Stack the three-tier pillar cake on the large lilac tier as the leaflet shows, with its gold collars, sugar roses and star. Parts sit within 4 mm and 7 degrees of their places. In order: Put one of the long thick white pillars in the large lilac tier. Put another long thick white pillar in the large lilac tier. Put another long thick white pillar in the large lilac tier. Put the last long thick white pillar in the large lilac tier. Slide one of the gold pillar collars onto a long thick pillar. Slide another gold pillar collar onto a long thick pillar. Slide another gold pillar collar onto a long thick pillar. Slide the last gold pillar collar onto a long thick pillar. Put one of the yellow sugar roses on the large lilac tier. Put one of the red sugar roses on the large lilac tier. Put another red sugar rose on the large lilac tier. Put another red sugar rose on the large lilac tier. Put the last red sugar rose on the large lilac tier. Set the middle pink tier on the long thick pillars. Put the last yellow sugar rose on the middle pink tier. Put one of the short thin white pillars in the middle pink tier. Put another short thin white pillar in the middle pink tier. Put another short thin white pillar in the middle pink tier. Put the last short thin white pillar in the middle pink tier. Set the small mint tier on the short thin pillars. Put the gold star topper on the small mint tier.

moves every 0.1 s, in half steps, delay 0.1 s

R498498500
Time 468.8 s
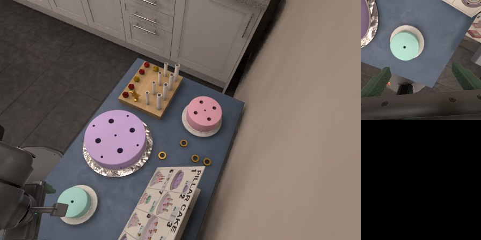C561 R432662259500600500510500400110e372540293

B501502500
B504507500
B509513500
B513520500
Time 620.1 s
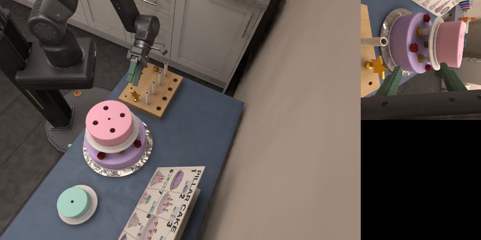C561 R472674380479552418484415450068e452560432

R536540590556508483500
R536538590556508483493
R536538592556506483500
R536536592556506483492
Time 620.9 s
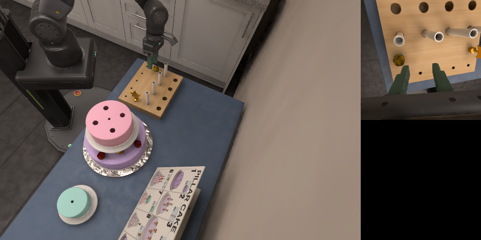C561 R489690421496599484462484409040e443555437

R515534538525504492500
R503532514
R499520502
hold
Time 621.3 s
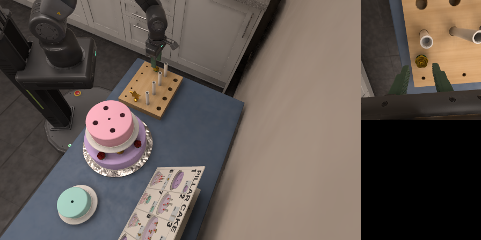C561 R492697428500600499460499409040e447557437

R498500499502500500500
hold
hold
hold
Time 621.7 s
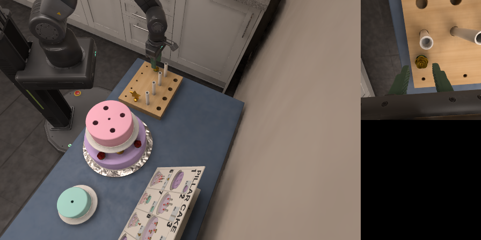C561 R492698428500600500460500409040e448558437

hold
R498508499
R498518499
R498530499
R498538499
R498532499
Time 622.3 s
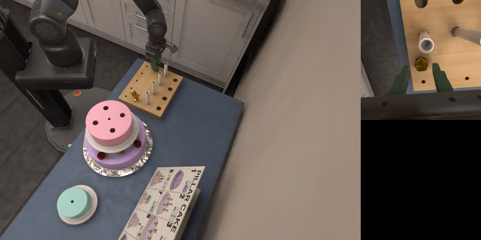C561 R492702428500600500460500409040e452560437

R498520500
R498508500
R498502500
hold
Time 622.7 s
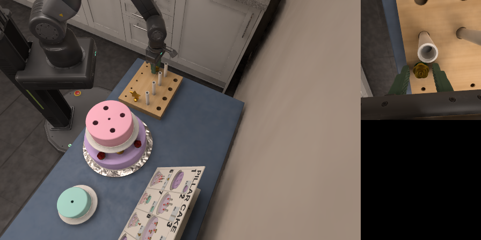C561 R492707428500600500460500409040e456564438

R498500500500500500482
hold
hold
hold
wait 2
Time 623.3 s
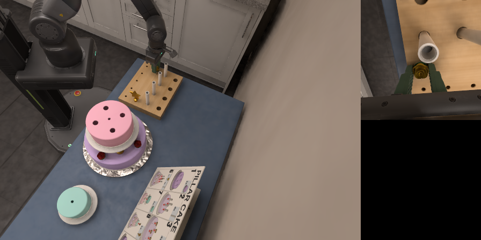C561 R492707428500600500460500409026e456564438

hold
R500498498500500500493
R500498498500500500504
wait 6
R498484500
R498464500
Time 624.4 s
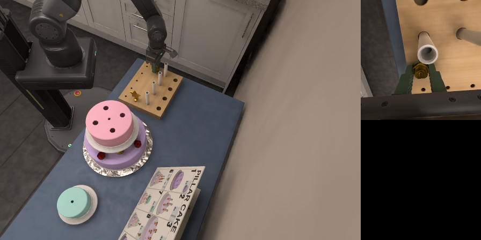C561 R492707428500600500460500409026e456564438

R498436499
R497412495
R492402483
R487404470
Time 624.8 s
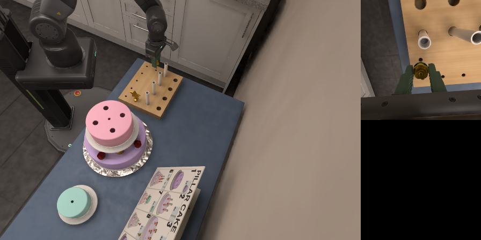C561 R492694427500600500460500409026e445556436

R483412453
R477424436
R471440421
R469452413
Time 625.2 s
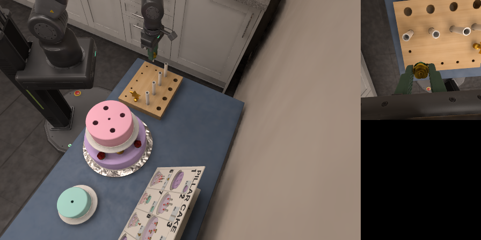C561 R488675417500600501460501409026e428547429

R468462407
R465466405
R465468405
R467468405
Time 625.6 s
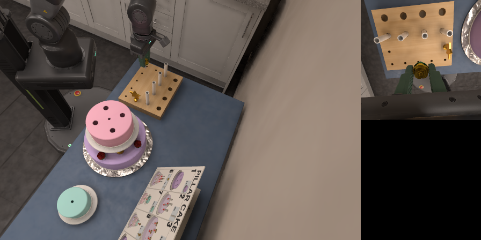C561 R481666397500600501460501409026e418544423

R467470405
R467470405
R467468403
R465468403
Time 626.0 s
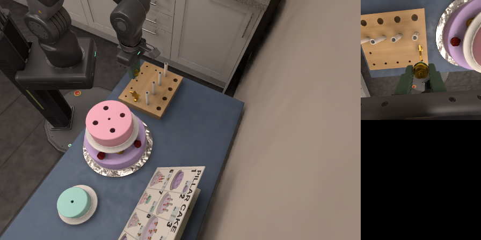C561 R474658377500600501460501409026e413544418

R465470405
R467470405
R467468405
R467470405
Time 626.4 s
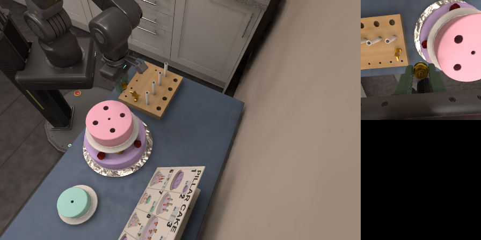C561 R467651356500600501460501409026e412544412

R468476409
R471486419
R481506447
R493522477
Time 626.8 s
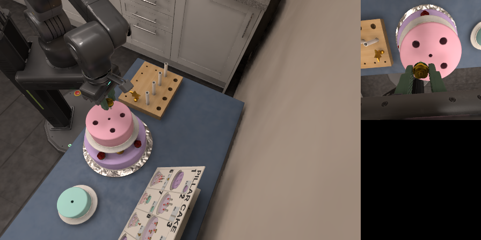C561 R460646336500600501460501409026e414546404

R499518496
R499506502
R499500502
hold
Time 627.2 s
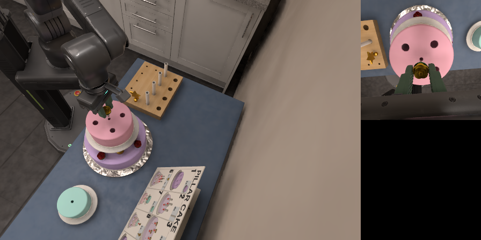C561 R459650333500600500460500409026e415547401

R500500500
R498508500
R498516500
R499522502
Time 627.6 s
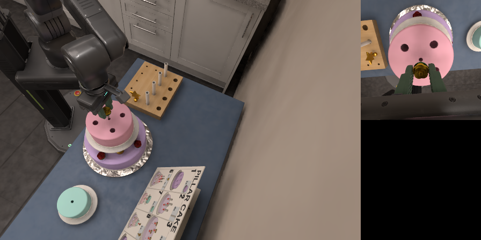C561 R459651332500600500460500409026e416547401

R499524502
R499526502
R499526502
R499522502
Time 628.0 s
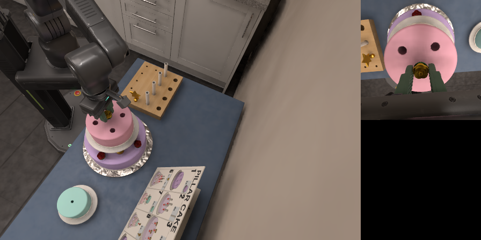C561 R459657332500600500460500409026e417548399

R499518502
R500510502
hold
R499498502
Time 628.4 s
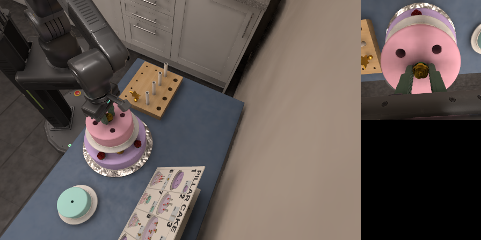C561 R459660332500600500460500409026e419549397

hold
R499498502500500500514
hold
hold
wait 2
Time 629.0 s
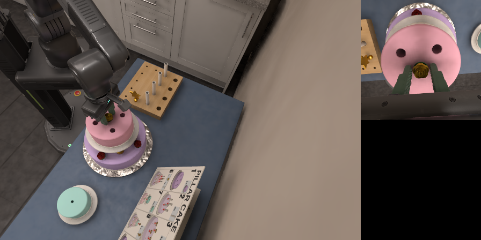C561 R459660332500600500460500409040e419549397

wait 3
R499482502
R501462504
R508440515
R516432531
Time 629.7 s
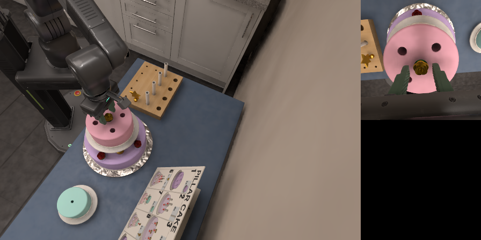C561 R459656333500600500460500409040e417548399

R530468557
R545516578500500500494
R549546585
R546552584
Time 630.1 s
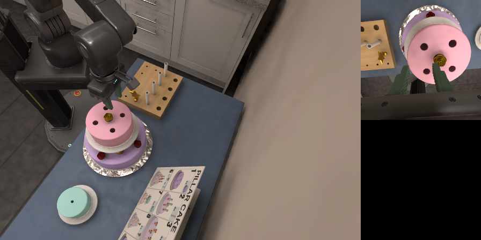C561 R465650344500600500460500409040e415546406

R546554584500500500504
R546556584500500498504
R546556584
R546556582501500498505
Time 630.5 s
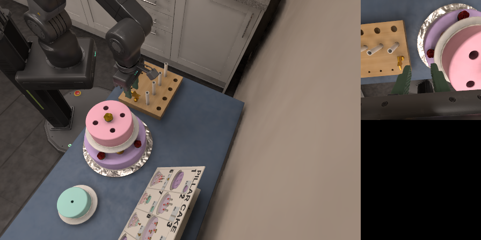C561 R476662362499600499459499409034e421546410

R539564571
R530570557
R518560533
R505542513
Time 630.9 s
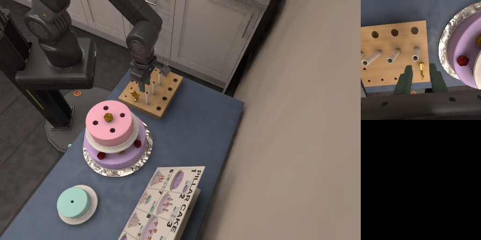C561 R485676377500600500459500409029e432550412

R499522502
R498506500500500500500
hold
hold
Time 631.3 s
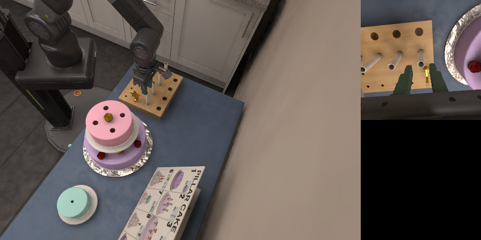C561 R486682379500600500459500409029e437552412

R498510500
R498522500
R500538500
R500546502
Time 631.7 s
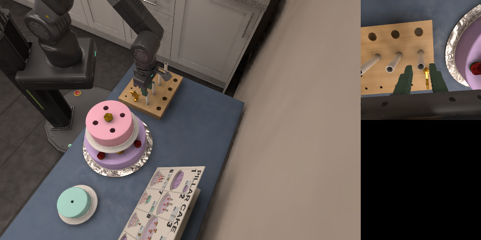C561 R486686378500600500459500409029e439553411

R499540502
R498524500
R498510500
hold
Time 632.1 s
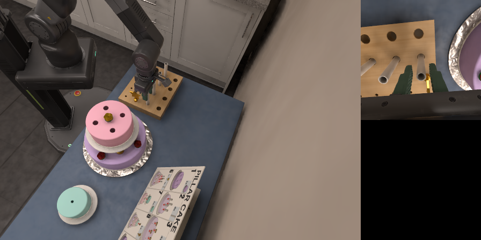C561 R486693379500600500459500409029e445557409

hold
R498498500500500500479
hold
hold
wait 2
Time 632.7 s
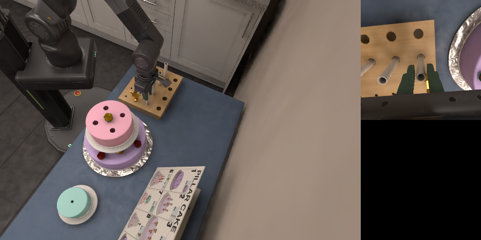C561 R486694378500600500459500409015e445557409

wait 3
R499484502
R499464502
R498436500
R496412499
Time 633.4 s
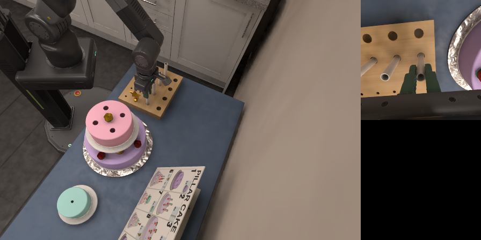C561 R486690379500600500459500409014e443555410

R492398494
R489396486
R480400478
R474404469
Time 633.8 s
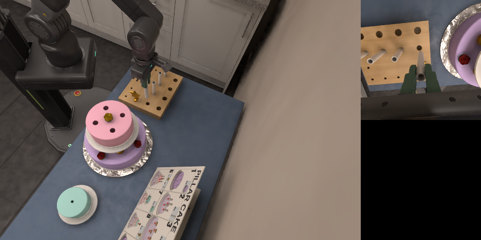C561 R485669377500600500460500409014e427548414

R470408460
R464414451
R458424444
R452432437
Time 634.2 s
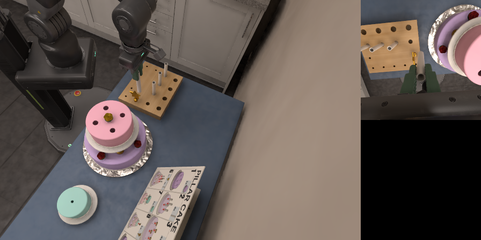C561 R478649368500600500459500409014e414544416

R449442430
R444448427
R443452425
R443456425
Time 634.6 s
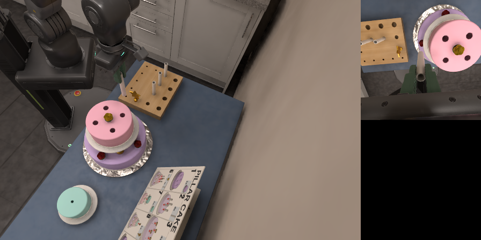C561 R467635353500600500459500409014e407543415

R443460425
R443468425
R449502434
R461536448
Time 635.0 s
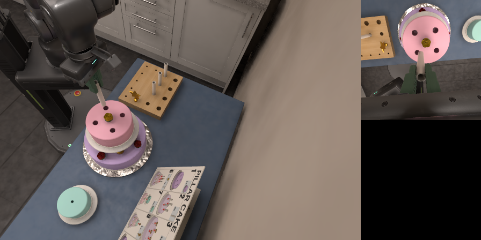C561 R454627336500600500459501409014e406543411

R477546471
R491536490
R498520500
hold
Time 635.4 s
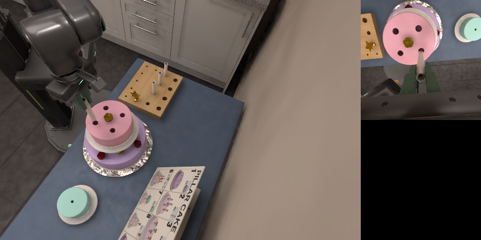C561 R449635328500600500459500409014e408544405

hold
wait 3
R501498504
hold
hold
